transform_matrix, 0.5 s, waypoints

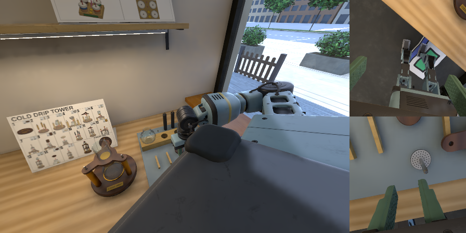R 291 -368 142, 1 0 -100, -46 -89 0, 30. L 329 159 468, 0 0 -100, 0 -100 0, 110. Base. Head -50 38. Camera 95 -66 635, 51 -60 -62, -77 -64 0
right matrix: 0.888 -0.460 0.008 0.291 -0.460 -0.888 -0.002 -0.368 0.008 -0.002 -1.000 0.142; gripper: 0.030
left matrix: 1.000 0.000 -0.002 0.329 0.000 -1.000 -0.001 0.159 -0.002 0.001 -1.000 0.468; gripper: 0.110
base: 0.000 0.000 0.000
head: -0.874 0.663

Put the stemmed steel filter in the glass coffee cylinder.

right matrix: 0.880 -0.475 0.008 0.267 -0.475 -0.880 -0.002 -0.389 0.008 -0.002 -1.000 0.127
left matrix: 1.000 0.000 -0.001 0.329 0.000 -1.000 -0.001 0.159 -0.001 0.001 -1.000 0.468
head: -0.874 0.661
